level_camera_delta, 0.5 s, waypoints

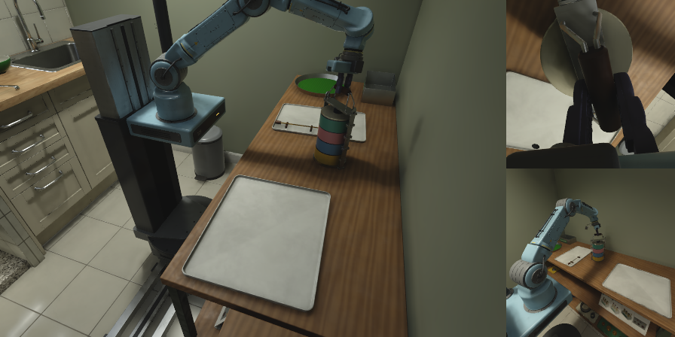R 300 386 920, -11 96 -27, -91 -21 -35, 19. Camera 659, 0 61 79, 100 0 0

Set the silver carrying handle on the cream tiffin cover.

R500501496500544500481
